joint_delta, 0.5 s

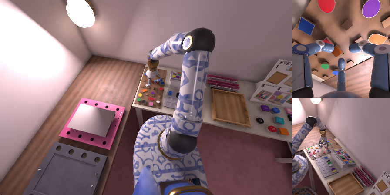R joints 16 43 30 103 -30 43 -61, 526 54 32, 0 0 -100, -2 100 0, 37, tips 0 -26 133, 23 13 132, -22 13 133. Torso joints 473. Base. Camera 5 145 720, 49 -4 -87, -9 -100 0

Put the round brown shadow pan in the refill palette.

R495650492186510650392500t500500500i499499500m500500500 B500500500
